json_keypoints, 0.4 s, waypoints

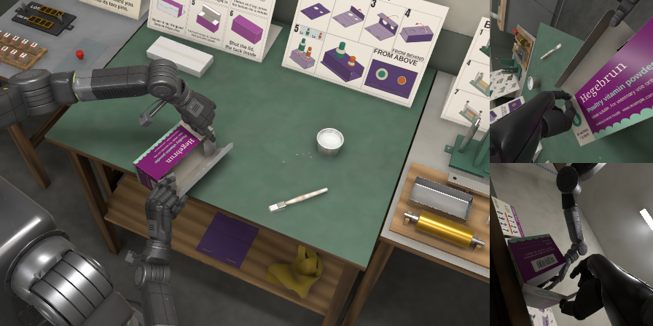R 401 -72 874, 100 6 -5, 1 53 85, 28, tips 15 17 124, 15 76 125, 6 43 74, -10 41 66, -21 39 59. L 587 15 897, 38 37 -85, -13 93 35, 0, tips 32 -78 95, 29 -110 121, 5 -40 64, -10 -38 58, -22 -37 55. Base. Camera -91 -622 1976, 48 34 -81, 59 -81 1
{"right": {"points": [280.9, -78.7, 880.2, 400.3, -84.8, 854.2, 400.9, -59.3, 894.7], "thumb": [14.7, 16.9, 124.3], "index": [14.8, 76.4, 125.1], "middle": [6.0, 43.3, 73.9], "ring": [-9.7, 40.6, 66.1], "little": [-21.5, 39.2, 59.5]}, "left": {"points": [541.1, -29.5, 998.9, 585.4, 24.2, 900.6, 588.0, 5.6, 893.7], "thumb": [32.4, -78.3, 94.9], "index": [28.8, -109.9, 121.3], "middle": [5.4, -40.2, 64.2], "ring": [-10.2, -38.1, 58.4], "little": [-22.3, -37.4, 55.0]}, "base": [0.0, 0.0, 0.000]}

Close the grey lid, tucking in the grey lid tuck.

{"right": {"points": [281.9, -78.8, 879.8, 401.3, -84.9, 853.8, 401.8, -59.5, 894.1], "thumb": [14.3, 17.2, 124.4], "index": [14.3, 76.8, 125.1], "middle": [6.0, 43.3, 73.6], "ring": [-9.7, 40.5, 66.7], "little": [-20.9, 39.1, 60.1]}, "left": {"points": [542.0, -32.3, 1017.1, 586.3, 22.7, 919.6, 588.9, 4.2, 912.4], "thumb": [33.5, -75.3, 98.3], "index": [28.9, -109.4, 121.0], "middle": [5.4, -39.5, 64.2], "ring": [-10.2, -38.1, 58.3], "little": [-21.8, -37.5, 55.6]}, "base": [0.0, 0.1, 0.000]}
